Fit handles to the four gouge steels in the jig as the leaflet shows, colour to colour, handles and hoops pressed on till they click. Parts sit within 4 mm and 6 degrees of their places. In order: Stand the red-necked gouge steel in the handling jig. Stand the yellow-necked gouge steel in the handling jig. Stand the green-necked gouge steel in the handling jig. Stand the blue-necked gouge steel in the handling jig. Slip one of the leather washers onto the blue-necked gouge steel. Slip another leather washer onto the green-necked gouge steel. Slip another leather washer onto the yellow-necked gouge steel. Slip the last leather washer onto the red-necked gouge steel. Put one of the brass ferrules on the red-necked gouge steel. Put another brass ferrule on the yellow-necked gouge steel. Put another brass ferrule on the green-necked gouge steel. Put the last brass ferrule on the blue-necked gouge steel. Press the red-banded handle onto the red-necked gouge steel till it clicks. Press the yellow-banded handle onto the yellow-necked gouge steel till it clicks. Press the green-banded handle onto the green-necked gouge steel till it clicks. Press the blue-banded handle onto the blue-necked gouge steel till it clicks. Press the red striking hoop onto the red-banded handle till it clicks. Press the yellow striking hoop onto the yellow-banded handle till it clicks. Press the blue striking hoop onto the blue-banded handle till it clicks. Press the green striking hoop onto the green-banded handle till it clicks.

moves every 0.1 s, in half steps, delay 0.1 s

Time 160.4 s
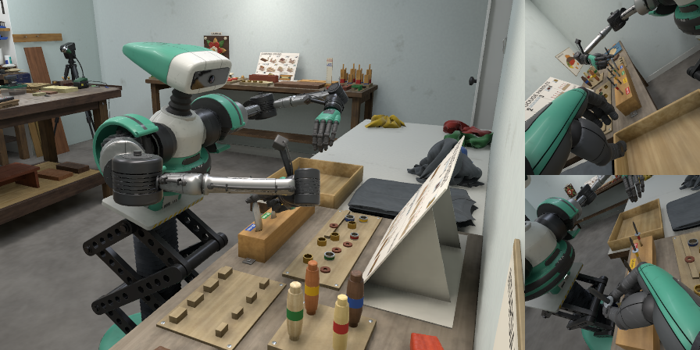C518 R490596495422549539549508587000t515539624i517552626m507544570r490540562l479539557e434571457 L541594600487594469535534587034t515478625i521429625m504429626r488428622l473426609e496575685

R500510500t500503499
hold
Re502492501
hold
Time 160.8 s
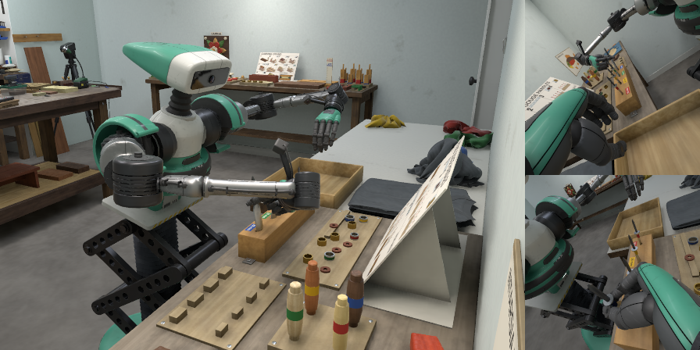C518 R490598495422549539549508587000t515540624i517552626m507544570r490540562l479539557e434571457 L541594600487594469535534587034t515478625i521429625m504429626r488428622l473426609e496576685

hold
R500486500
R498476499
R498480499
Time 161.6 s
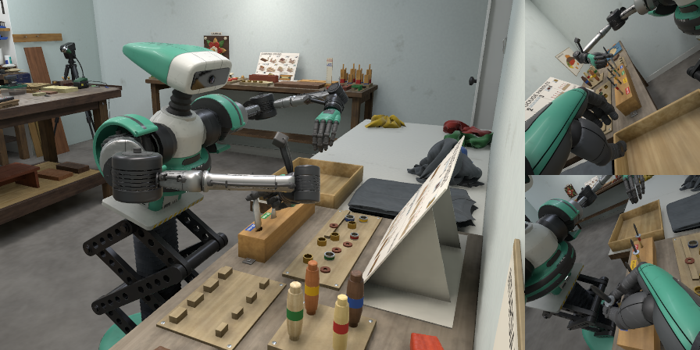C518 R490594495422549539549508587000t515540624i517552626m507544570r490540562l479539557e434570457 L541594600487594469535534587034t515478625i521429625m504429626r488428622l473426609e496576685

R510498502502510512500
R510502502503512514500e503520499
R509504500503512514500e501528498
R504504500
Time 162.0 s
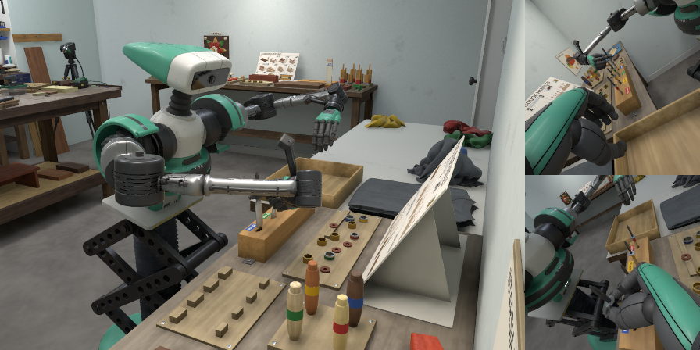C518 R492595495421541546554511583000t515540624i517552626m507544570r490540562l479539557e435573457 L541594600487594469535534587034t515478625i521429625m504429626r488428622l473426609e496576685

R502500501501502503500
hold
hold
R497500503
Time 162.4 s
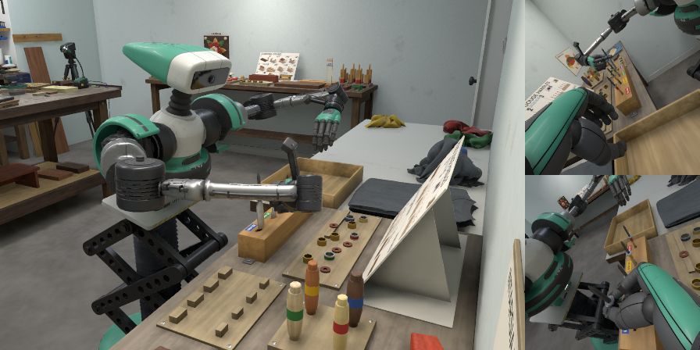C518 R493595495421540547555512583000t515540624i517552626m507544570r490540562l479539557e435574457 L541594600487594469535534587034t515478625i521429625m504429626r488428622l473426609e496575685

R494500504
R493500506
R493500506
hold
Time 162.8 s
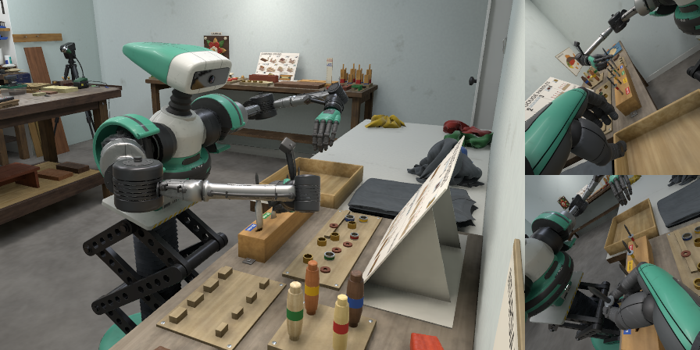C518 R491595496421540547555512583000t515540624i517552626m507544570r490540562l479539557e434574456 L541594600487594469535534587034t515478625i521429625m504429626r488428622l473426609e496575685

hold
hold
R497502501
R496504500
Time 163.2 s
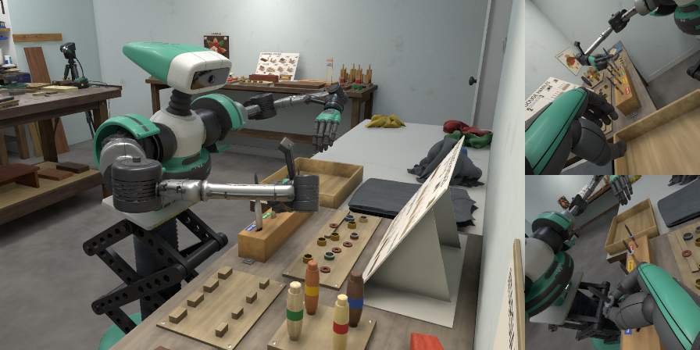C518 R491595497421540547555511583000t515540624i517552626m507544570r490540562l479539557e434574456 L541594600487594469535534587034t515478625i521429625m504429626r488428622l473426609e496575685

R498508499
R501508498
R500510500
R498510499
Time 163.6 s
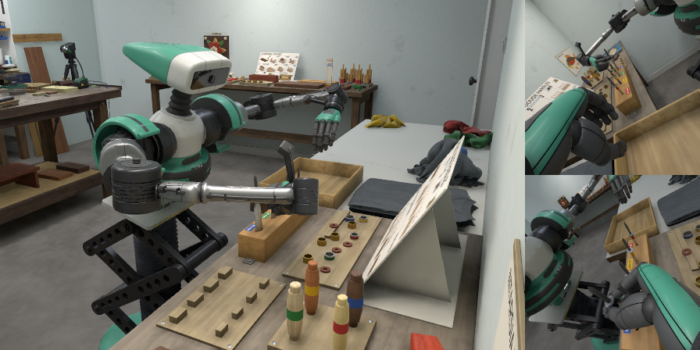C518 R491597496421540547555511583000t515540624i517552626m507544570r490540562l479539557e434575456 L541594600487594469535534587034t515478625i521429625m504429626r488428622l473426609e496575685

R498506499
R500502500
hold
hold
R503510499502502505500
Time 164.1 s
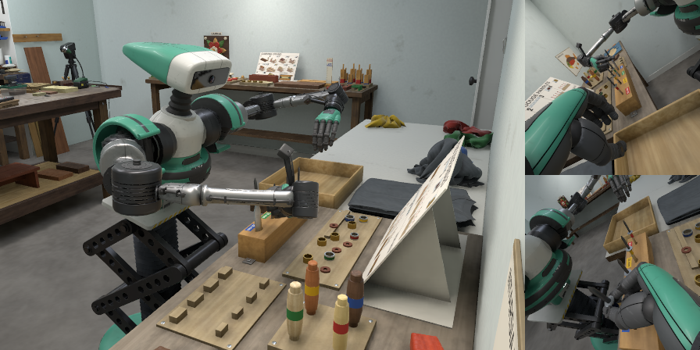C518 R491598496421540547555511583000t515540624i517552626m507544570r490540562l479539557e434575456 L541594600487594469535534587034t515478625i521429625m504429626r488428622l473426609e496575685

R506522496504502511500
R508532497506502511500e517532505
R506534496505500509500
R503522497
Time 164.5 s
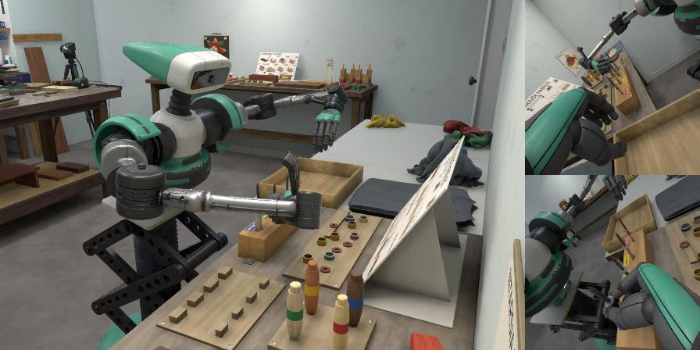C518 R492603496419533549555512583000t515540624i517552626m507544570r490540562l479539557e436580457 L541594600487594469535534587034t515478625i521429625m504429626r488428622l473426609e496576685

hold
hold
hold
Ri500498499
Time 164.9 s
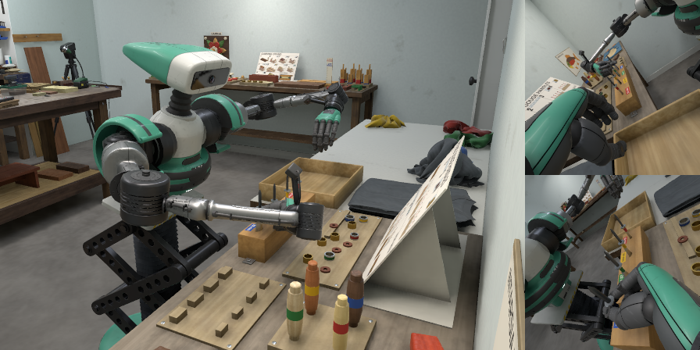C518 R492605496419532549555513583000t515540624i517552626m507544570r490540562l479539557e437581457 L541594600487594469535534587034t515478625i521429625m504429626r488428622l473426609e496576685

Rt500501500i500499500
Rt500499500i500501500
Rt500498500i500501500
Rt500498500i500502500
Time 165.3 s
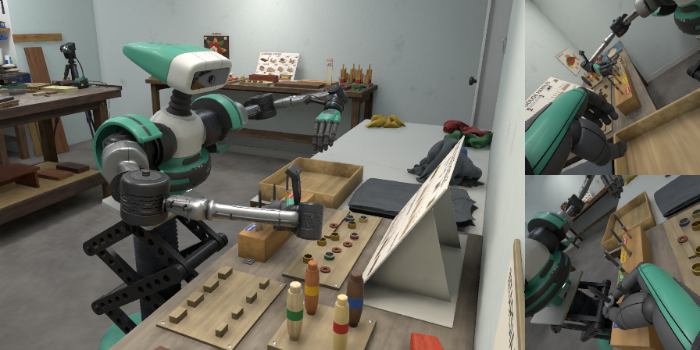C518 R493605496419532549555513583000t515539624i517553626m507544570r490540562l479539557e437581457 L541594600487594469535534587034t515478625i521429625m504429626r488428622l473426609e496576685

Rt500497500i500503500
Rt500494500i499508500m500500501r500500501
Rt500488500i498514499m500500502r500500502l500500502
Rt501485500i499516499m500500503
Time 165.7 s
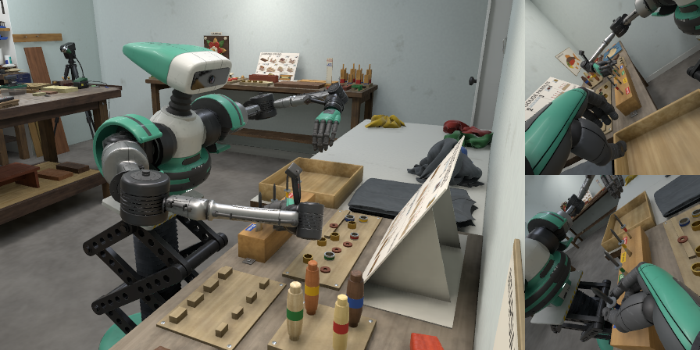C518 R493605496419532549555513583003t515534624i516558626m507544570r490540563l479539557e437581457 L541594600487594469535534587034t515478625i521429625m504429626r488428622l473426609e496576685

Rt500492500i499509500r500500502
Rt500498500m500500502r500500502l500500501
Ri500499500l500500501
Ri500499500
hold
